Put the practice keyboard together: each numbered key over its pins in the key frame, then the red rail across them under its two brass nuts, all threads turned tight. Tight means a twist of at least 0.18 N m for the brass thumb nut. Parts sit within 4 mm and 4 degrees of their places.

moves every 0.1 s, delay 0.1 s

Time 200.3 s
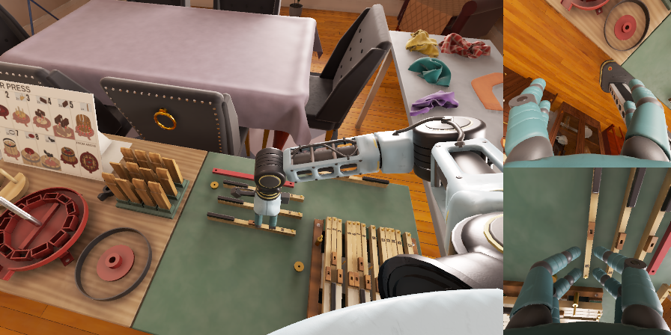C552 R505660334501600499517500598017t518484631i519517631m481516631r481483631e576576321 L378588256500600500591500542112t519566631i519434631m481434631r481566631e384552182

R486524505501507501500
R495519502
hold
R502505500
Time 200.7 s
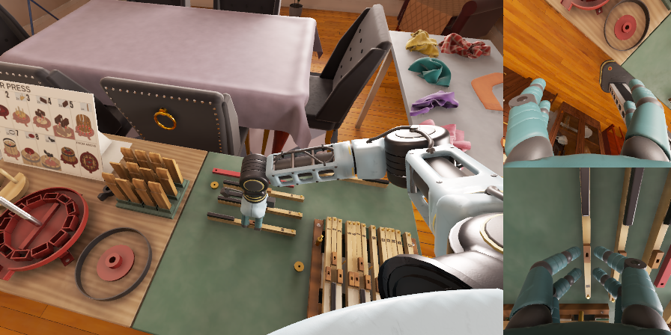C552 R502666335500600500522500598017t518484631i519517631m481516631r481483631e570580321 L378588256500600500591500542112t519566631i519434631m481434631r481566631e384552182

hold
hold
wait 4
R502499499
hold
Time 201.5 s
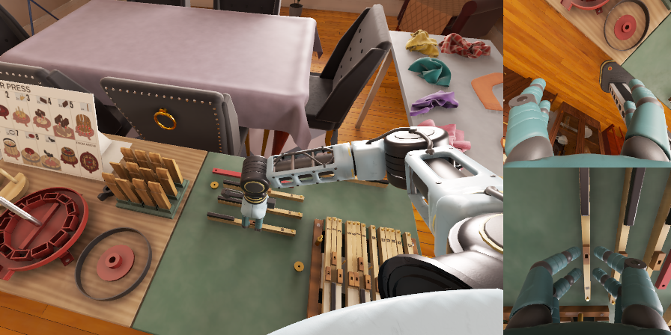C552 R502666335500600500521500598017t518484631i519517631m481516631r481483631e571580321 L378588256500600500591500542112t519566631i519434631m481434631r481566631e384552182

hold
R501500500
hold
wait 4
R500505499
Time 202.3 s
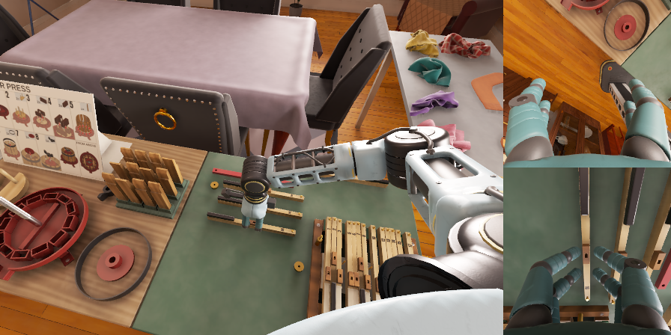C552 R502666335500600500521500598017t518484631i519517631m481516631r481483631e571580321 L378588256500600500591500542112t519566631i519434631m481434631r481566631e384552182

R500511498500499500500
R500515498e492504500
R500514498t500505500i500495500m500495500r500504500
R500509499
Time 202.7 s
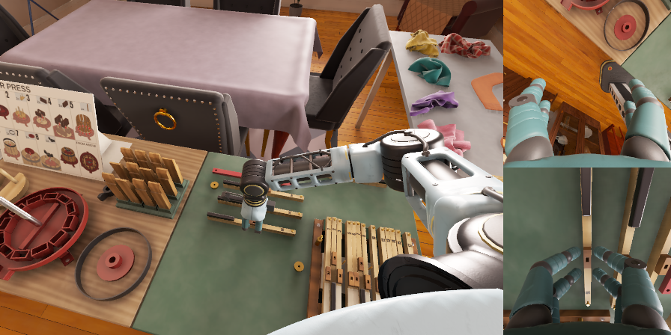C552 R502671334500600500521500598016t518484631i519516631m481516631r481484631e569581321 L378588256500600500591500542112t519566631i519434631m481434631r481566631e384552182

R501506499t500506500i500495500m500495500r500504500
Rt500506500i500495500m500494500r500504500
Rt500501500i500499500m500500499r500504501
Rt500500499m500500499r500504500
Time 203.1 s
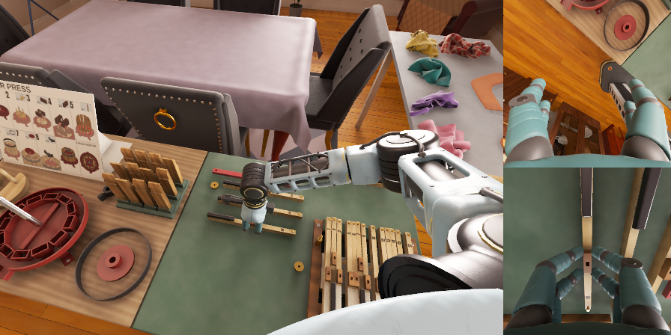C552 R502672334500600500520500598009t518488632i519513632m481513632r481489632e569582321 L378588256500600500591500542112t519566631i519434631m481434631r481566631e384552182

Rt500504498i500496498m500495498r500502499
Rt500508497i500490496m500489496r500506497
R501498500t500510497i500487495m500486496r500509496
R501491500m500488496r500509496
R501481499t500508497m500490496
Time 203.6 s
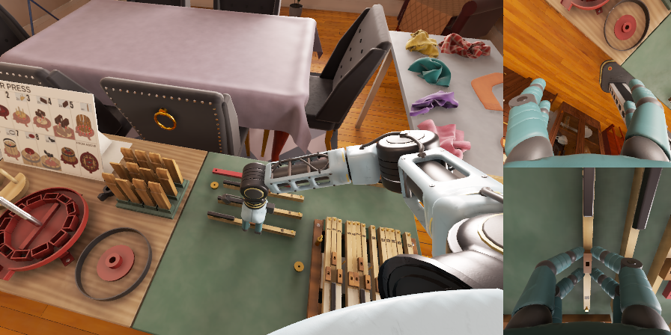C552 R502672334500600500520500598007t519490631i519513631m481510631r481489631e569582321 L378588256500600500591500542112t519566631i519434631m481434631r481566631e384552182

R504467498500497500500t500507497i500490496m500492497r500508496
R510456495500494500500t500506498i500491497m500494498r500506497
R525450490500487500500i500490497r500507497
R541452484500481500500t500507498i500489496m500492497r500508497
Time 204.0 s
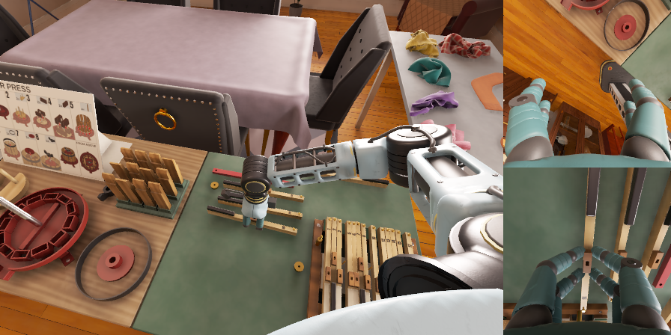C552 R504661334500600501516499599007t519490631i519513632m481510631r481489631e576576321 L378588256500600500591500542112t519566631i519434631m481434631r481566631e384552182

R556466478499476500500t499508497i500486494m500491496r500510496
R565481474499472499500
R569493472499470499500i500487495
R569498472499468499500r500509496
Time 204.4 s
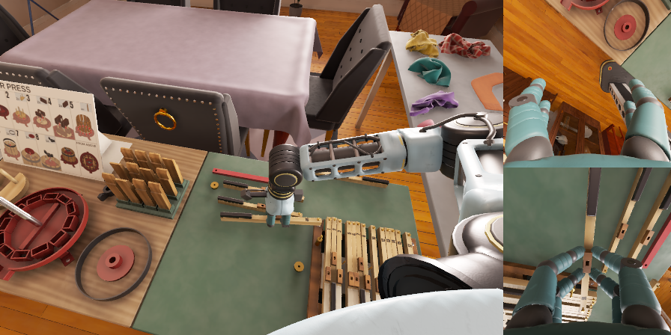C552 R522650327499600501488499599007t519490632i519513632m481509631r481489631e595566314 L378588256500600500591500542112t519566631i519434631m481434631r481566631e384552182

R568500472499466499500
R567500473499465499500
R566500473499465499500
R566500473500466500500
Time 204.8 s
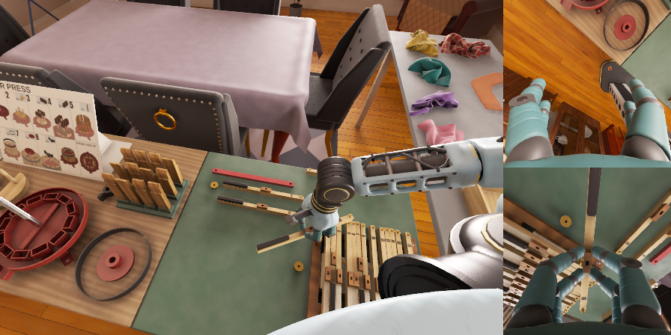C552 R545650318500600500450499587007t519490632i519513632m481509631r481489630e611556298 L378588256500600500591500542112t519566631i519434631m481434631r481566631e383552182

R566500473500466500500e525463446
R566500473500467500500e519463445
R567500473500468499500
R567500472500469499500
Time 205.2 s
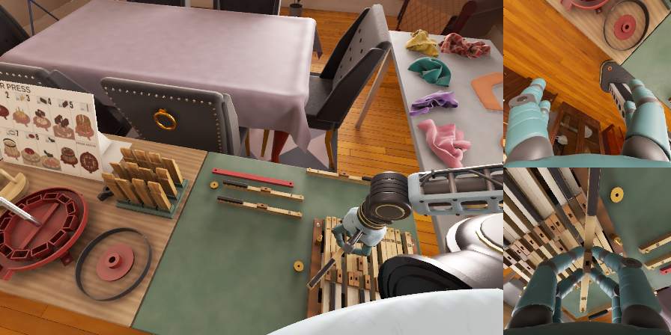C552 R567650309499600501420499560007t519490632i519513632m481509631r481489630e618542279 L378588257500600500591500542112t519566631i519434631m481434631r481566631e383552183

R566500473499472499500
R561501475499476499500m500493497
R554503479500482499500
R546506482500486499500
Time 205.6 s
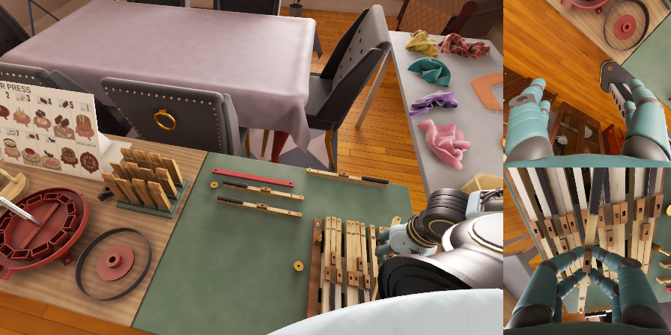C551 R591650300500600500405500530006t519490632i519512632m481508630r481491630e618530269 L378588257500600500591500542112t519566631i519434631m481434631r481566631e383552183

R534510487500491499500e498495499
R524512490e500502502
R514512494500498500500t500506497i500491496m500498499r500503499e501506504
R507509497e501506505
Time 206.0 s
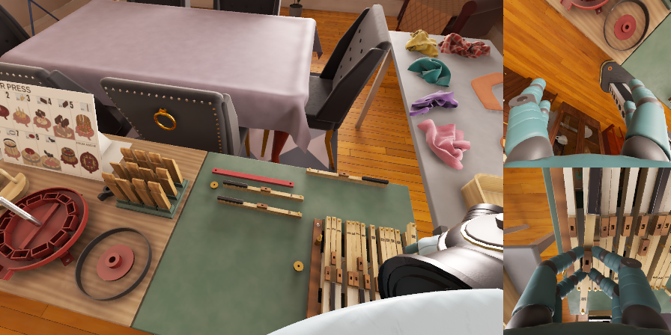C552 R601654296500600500402500522007t519490632i519513632m481508630r481492629e617529270 L378588257500600500591500542112t519566631i519434631m481434631r481566631e383552183

R503506499r500502499e501505503
Ri500490496
hold
hold
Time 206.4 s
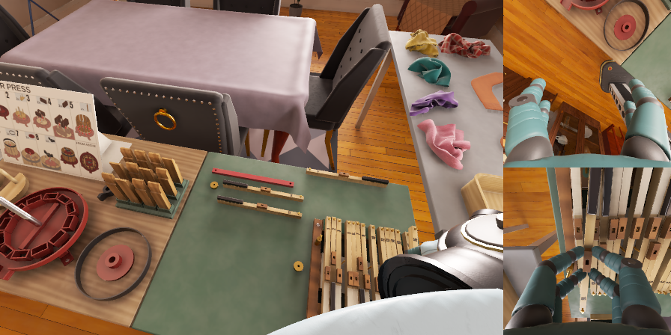C552 R602656296500600500402500522007t519490631i519513632m481508630r481491629e617530270 L378588257500600500591500542112t519566631i519434631m481434631r481566631e383552183

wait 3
R499500499
hold
hold
R499499499
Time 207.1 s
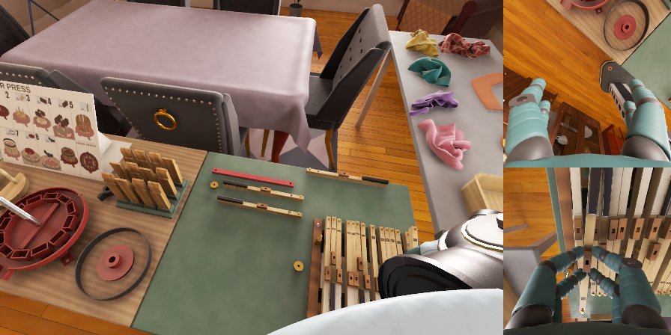C552 R602655296500600500402500522007t519490631i519513632m481508630r481491629e617530270 L378588257500600500591500542112t519566631i519434631m481434631r481566631e383552183

hold
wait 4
R501501501499495500500
R501501503498490500500
R501502503499490501500
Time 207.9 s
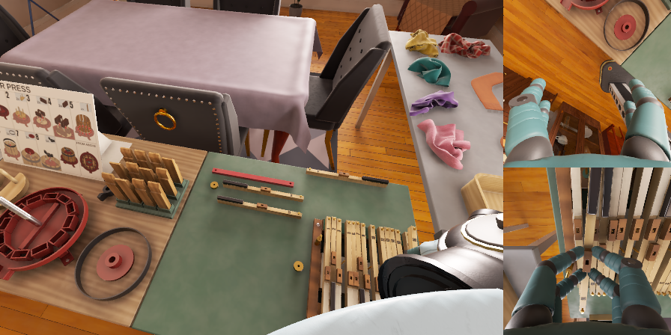C552 R602656296500600499402500517007t519490631i519513632m481508630r481491629e617530271 L378588257500600500591500542112t519566631i519434631m481434631r481566631e383552183

R501502502
R501503500500498500500i500489496r501502500
R500504499
R500505499
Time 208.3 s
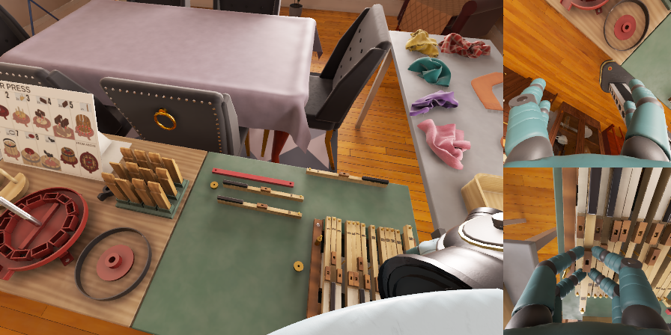C552 R602657297500600499401500512007t519490631i519513632m481508630r481491630e617531273 L378588257500600500591500542112t519566631i519434631m481434631r481566631e383552183

R500505499
hold
R500501500
hold
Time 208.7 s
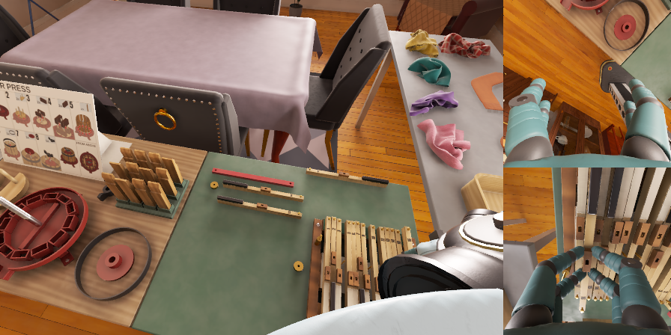C552 R602658297500600499401500512007t519490631i519513632m481508630r481491630e617532274 L378588257500600500591500542112t519566631i519434631m481434631r481566631e383552183

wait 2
R500503500499500500500
R500507501498499500500
R500508501498500500500
R500507501
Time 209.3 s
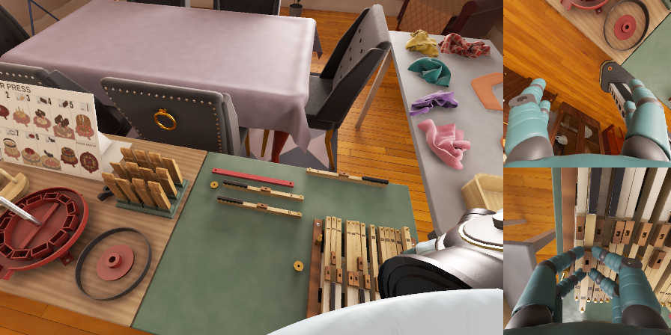C552 R602660297500600497401500512007t519490631i519513632m481508630r481491630e618534276 L378588257500600500591500542112t519566631i519434631m481434631r481566631e383552183

R501506501t499506498r501502499
R501506501r501502499
R500505500r501502499
R500504500r501502499
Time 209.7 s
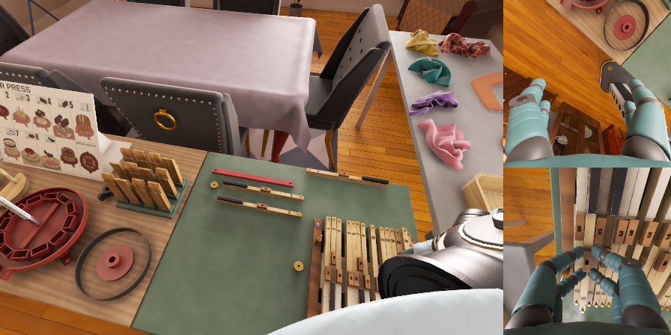C552 R602662297500600497401500512007t518490631i519513632m481508630r481491630e618536277 L378588257500600500591500542112t519566631i519434631m481434631r481566631e383552183

R500502498t500507497r501502499
R500501497r501502499
R500501498r501502499
R500502500r501502500
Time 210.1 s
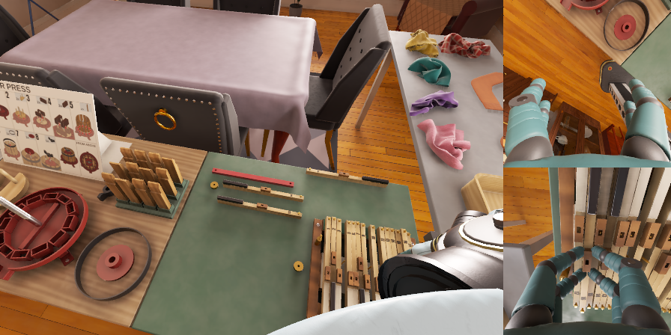C552 R602663297500600497401500512007t519490631i519513632m481508630r481491630e618536277 L378588257500600500591500542112t519566631i519434631m481434631r481566631e383552183

R500503501r501502500
R500504501r501502500
R500504500r501502499
R500504499r501502499
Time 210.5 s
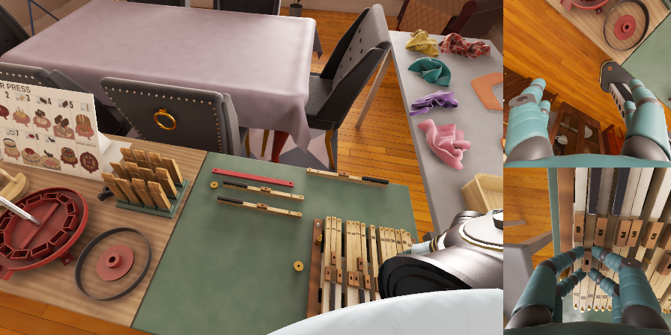C552 R602664297500600497401500512007t519490631i519513632m481508630r481491630e618537278 L378588257500600500591500542112t519566631i519434631m481434631r481566631e383552183

Rr501502499
Rr501502499
Ri500488495m500496499r501503498
Rt499508497i500487495r501505498
Rr501505498
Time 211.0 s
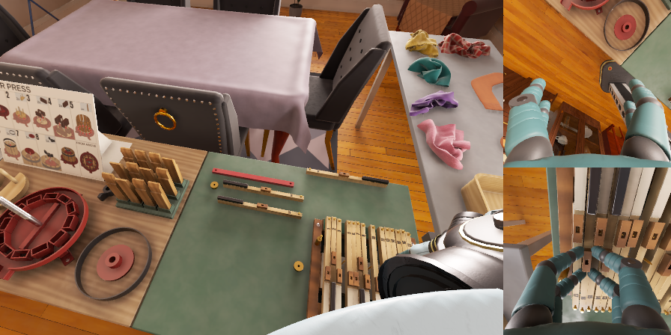C552 R602664297500600497401500512007t519490631i519513631m481508630r481491630e618538279 L378588257500600500591500542112t519566631i519434631m481434631r481566631e383552183

Rt500506498i500490496m500497499r501504499
Rt500502500i500497499m500499500r500501500
Rt500499500i500501500m500501500r500499500
Rt500497500i500503500m500504500r500496500
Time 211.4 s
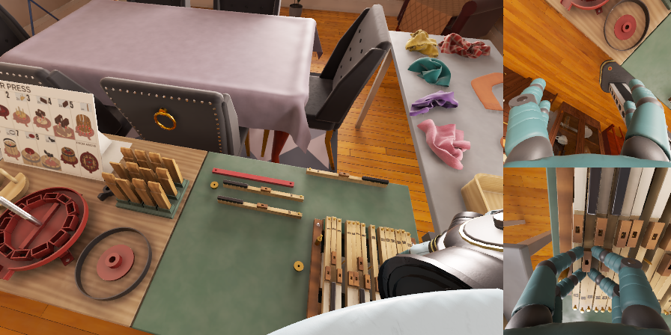C552 R602664297500600497401500512008t518489632i519513631m481508630r481491630e618538279 L378588257500600500591500542112t519566631i519434631m481434631r481566631e383552183

Rt500494500i500505500m500506500r500494500
Rt500495500i500505500
Ri500506500
Rt500496501i500506501m500504501r500497501
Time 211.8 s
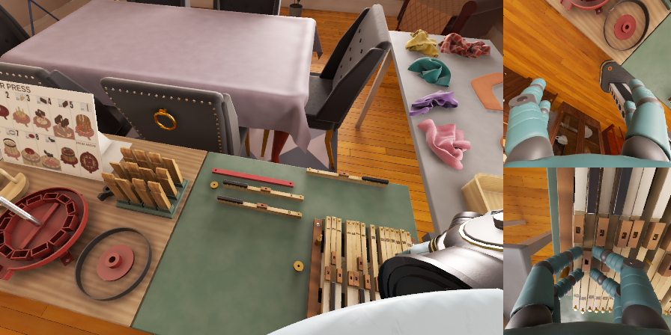C552 R602665297500600497401500512012t518486631i519514630m481512630r481487630e618538279 L378588257500600500591500542112t519566631i519434631m481434631r481566631e383552183

R500501500i500507501m500504501r500497500
R500497500i500507502m500504501
R500492500t500497501i500508502m500504501r500497501
R499485500t500498500i500508502r500501500
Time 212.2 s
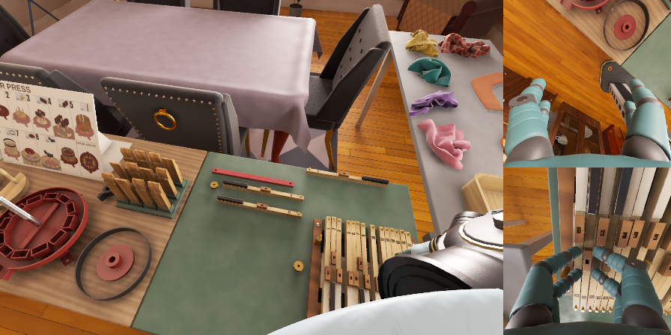C552 R602664297500600497401500512018t518483632i519517631m481515630r481484630e618537278 L378588257500600500591500542112t519566631i519434631m481434631r481566631e383552183

R495480502t500500499i500507501m500501500
R483478509501503500500i500503501m500499500e500490488
R468481517501508500500i500496499m500499500r500500501e501500493
R451487527501515500500i500494499m500500501r500499501e502515504
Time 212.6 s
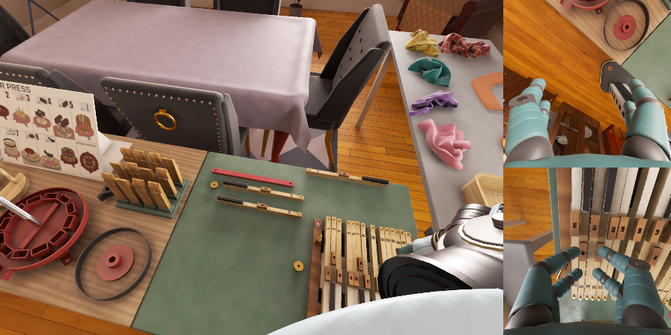C551 R595656301500600498402500517022t518483631i519521632m481515630r481485630e618533275 L378588257500600500591500542112t519566631i519434631m481434631r481566631e383552183

R441493533500522500500
R436497536500528500500m500501500r500499500
R436499536500532500500m500501500r500499500
R438500535501535500500
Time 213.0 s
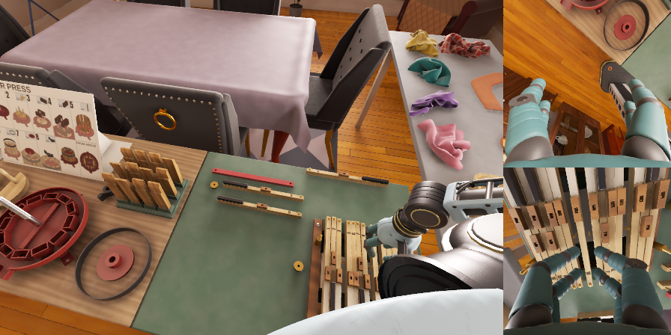C552 R574655313500600497412501548018t518483631i519517631m481516631r481484631e617543282 L378588257500600500591500542112t519566631i519434631m481434631r481566631e383552183

R440500533501536500500
R441500532501537500500
R441499532501538500500
R442499532501538500500
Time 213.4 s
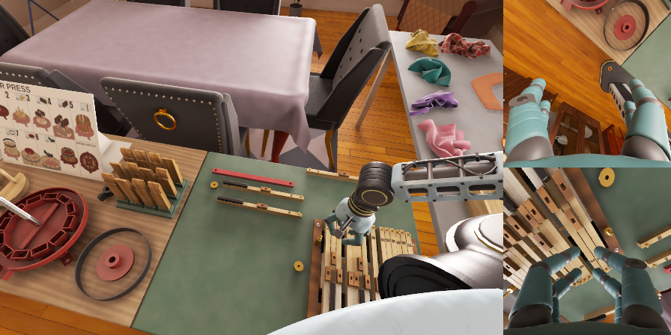C552 R556655323500600498437501578018t518483631i519517631m481516631r481484631e611555297 L378588257500600500591500542112t519566631i519434631m481434631r481566631e383552183

R442499532501538500500
R442500532501537500500e462526540
R441500533501536499500
R439500533501535499500
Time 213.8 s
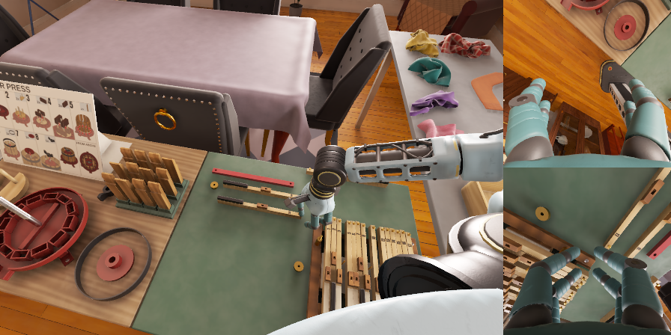C552 R533655336500600499482501598018t518483631i519517631m481516631r481484631e599565311 L378588256500600500591500542112t519566631i519434631m481434631r481566631e383552183

R439501534501533500500
R442506531502529500500
R449513528502523500500
R462521520501516500500
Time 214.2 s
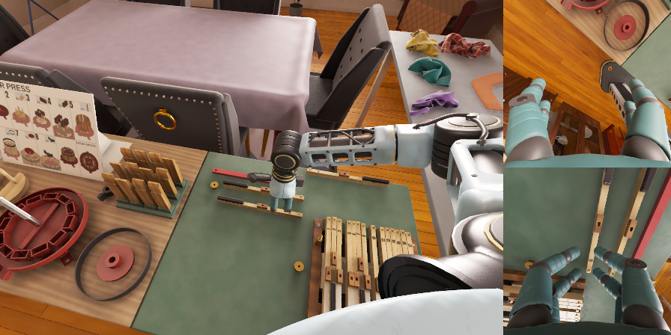C552 R513658346501600499515501599018t518483631i519517631m481516631r481484631e581573320 L378588256500600500591500542112t519566631i519434631m481434631r481566631e384552182

R476526513501511501500
R488524507
R497519503
hold
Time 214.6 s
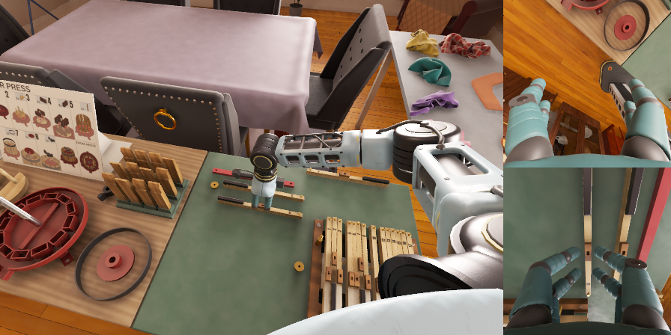C552 R508665349500600500522500598018t518483631i519517631m481516631r481484631e573578322 L378588256500600500591500542112t519566631i519434631m481434631r481566631e384552182

R502505499
hold
hold
hold
hold
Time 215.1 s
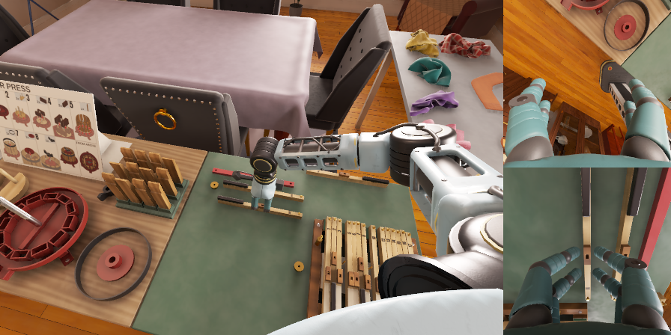C552 R508666349500600500522500598018t518483631i519517631m481516631r481484631e572579321 L378588256500600500591500542112t519566631i519434631m481434631r481566631e384552182

hold
hold
R502499500
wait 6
R500506499e495500502
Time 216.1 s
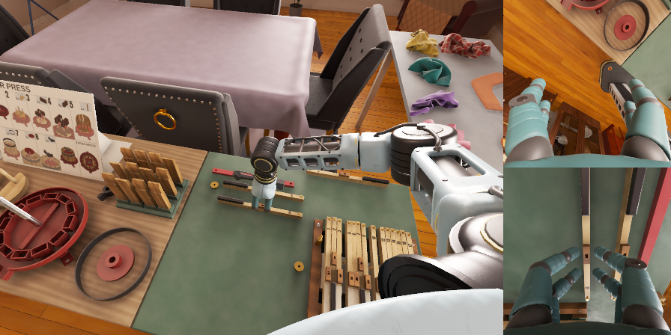C552 R509666349500600500522500598018t518483631i519517631m481516631r481484631e573578321 L378588256500600500591500542112t519566631i519434631m481434631r481566631e384552182

R500512498
R500515498
R500514499t500504500i500495500m500495500r500504500
R501510499
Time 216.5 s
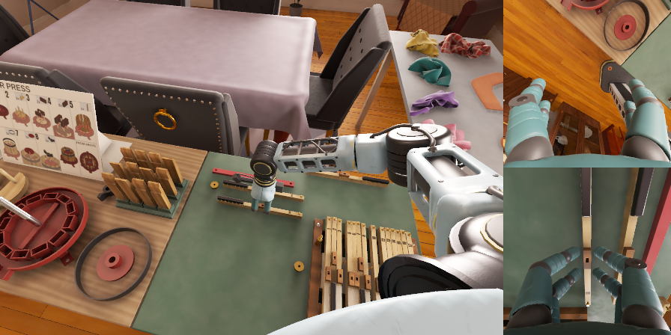C552 R508671349500600500522500598015t518484631i519515631m481515631r481485631e571580322 L378588256500600500591500542112t519566631i519434631m481434631r481566631e384552182

R501506499t500504500m500495500r500504500
Rt500504500i500495500m500495500r500504500
Rt500504500i500495500m500500499r500504500
Rt500501500i500498499m500497499r500502499
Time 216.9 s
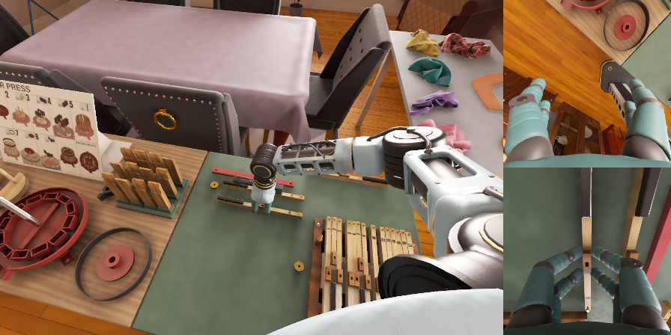C552 R508672349500600500522500598008t518488631i519512632m481513631r481488631e570580321 L378588256500600500591500542112t519566631i519434631m481434631r481566631e384552182

Rt500504498i500493496m500492496r500506497
Rt500505497i500490495m500488495r500509496
R501499500m500489496
R501491500
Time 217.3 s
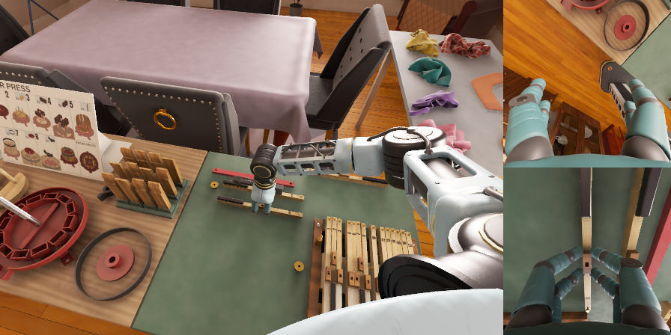C552 R508672349500600500522500598007t518488630i519511630m481511630r481488631e570580321 L378588256500600500591500542112t519566631i519434631m481434631r481566631e384552182

R501481499m500491497
R504466497500497500500
R509455494500492500500
R522450486500484500500
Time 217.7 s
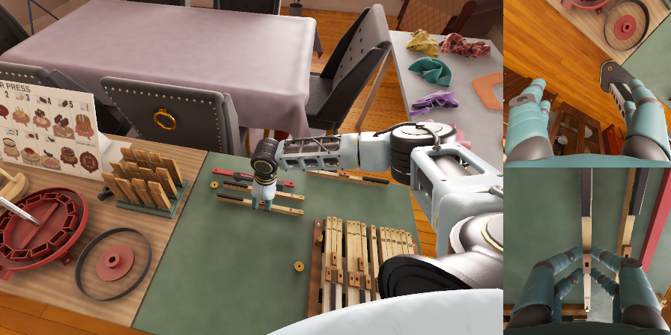C552 R510660348500600500516500599007t518488630i519511630m481511631r481488631e575576322 L378588256500600500591500542112t519566631i519434631m481434631r481566631e384552182

R536452477500477500500
R549466468499471499500
R556480464499467499500
R558493462499464499500
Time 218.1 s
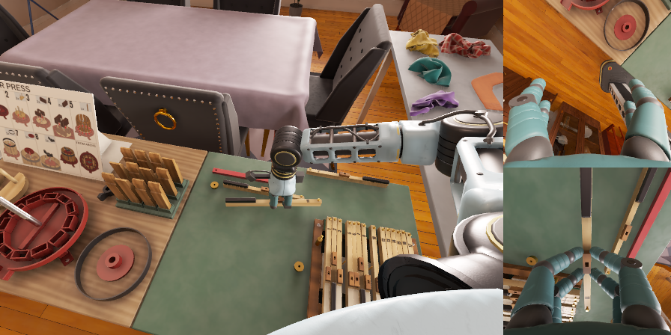C552 R526649338500600501483499598007t518488630i519511630m481511631r481488631e591567316 L378588256500600500591500542112t519566631i519434631m481434631r481566631e384552182

R558498462499463500500
R557500462499462500500
R557500462499462499500
R557500462499462499500
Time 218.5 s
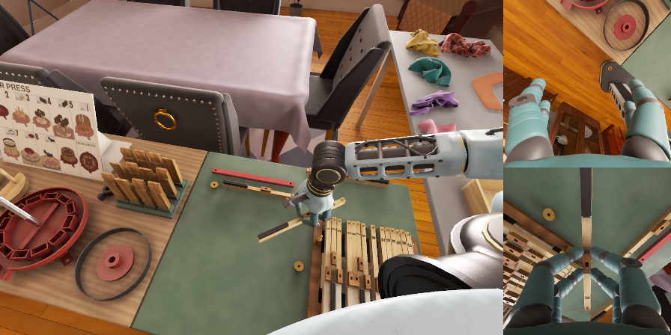C552 R543649327499600501446499584007t518488630i519511630m481511631r481488631e607559303 L378588256500600500591500542112t519566631i519434631m481434631r481566631e383552182

R557500462499462499500
R558500461499463500500
R558500461500465500500e520465450
R556500463500469500500e515465451
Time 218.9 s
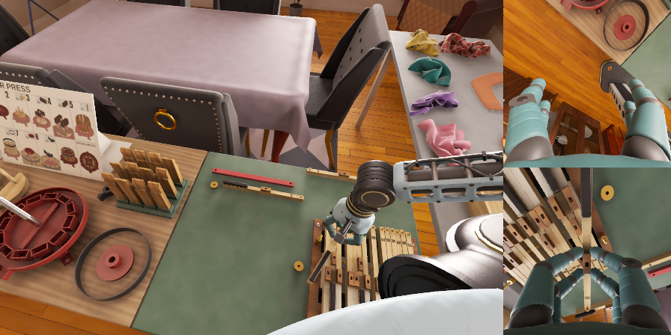C552 R565650313500600501413499549007t518488630i519511630m481511631r481488631e616547287 L378588256500600500591500542112t519566631i519434631m481434631r481566631e383552183

R553501465500473499500
R547503469499478499500
R540506473499483499500
R530510480499489500500
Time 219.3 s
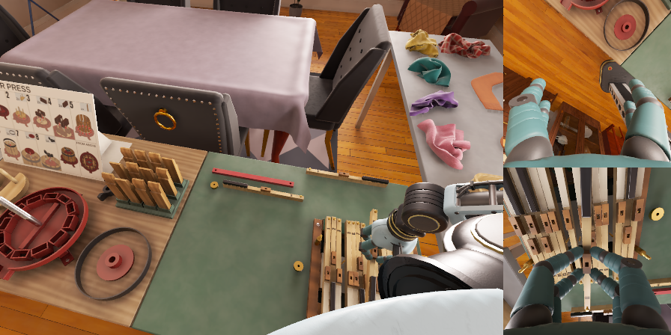C551 R580651303500600500403500526007t518488630i519511630m481511631r481488631e618537275 L378588257500600500591500542112t519566631i519434631m481434631r481566631e383552183

R522513486500494500500
R513513491
R507510495
hold
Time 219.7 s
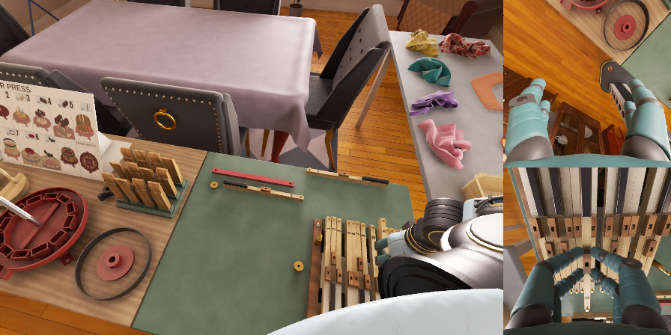C552 R585655300500600500402499522007t518488630i519511630m481511631r481488631e618536274 L378588257500600500591500542112t519566631i519434631m481434631r481566631e383552183

R501502499
hold
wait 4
R499500500
hold
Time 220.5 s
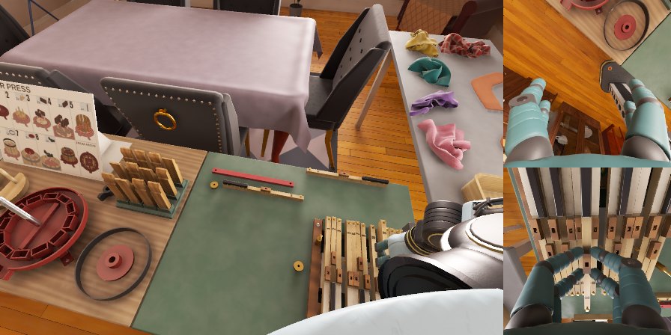C552 R585656300500600500403500522007t518488630i519511630m481511631r481488631e618536275 L378588257500600500591500542112t519566631i519434631m481434631r481566631e383552183

hold
hold
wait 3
R500501498501499500500
R499502497501498500500
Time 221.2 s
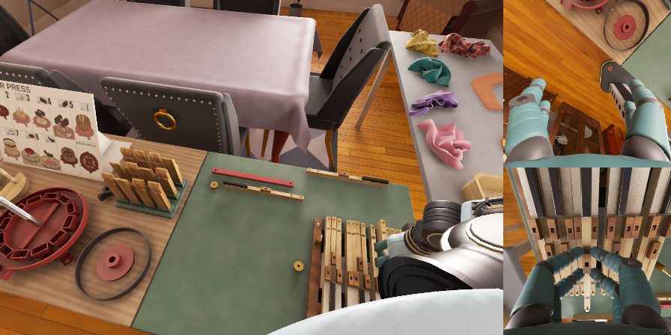C552 R585656300500600500402500522007t518488630i519511630m481511631r481488631e618536275 L378588257500600500591500542112t519566631i519434631m481434631r481566631e383552183

R499504497
R500505498
R500505499
R501504499
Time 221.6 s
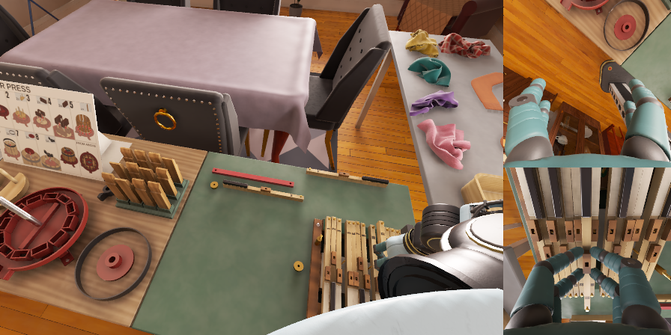C552 R585657299500600501402500521007t518488630i519511630m481511631r481488631e618538276 L378588257500600500591500542112t519566631i519434631m481434631r481566631e383552183

hold
R500501499
hold
hold
hold
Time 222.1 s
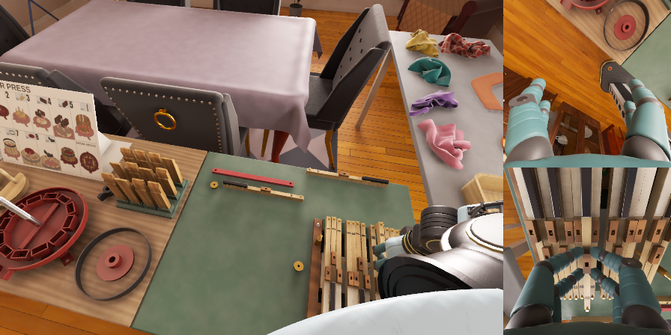C552 R585658299500600501402500521007t518488630i519511630m481511631r481488631e618538276 L378588257500600500591500542112t519566631i519434631m481434631r481566631e383552183

R500504501499501501500
R500507502498501501500
R500508502
R501507501499499500500
R501507501
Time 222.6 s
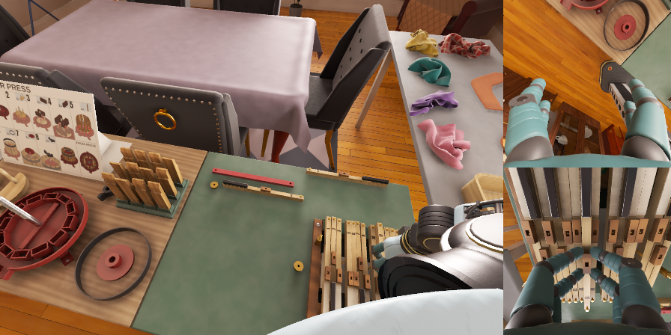C552 R585660300499600499402499521007t518488630i519511630m481511631r481488631e618540279 L378588257500600500591500542112t519566631i519434631m481434631r481566631e383552183

R501508500
R500509500
R500509499
R500507500
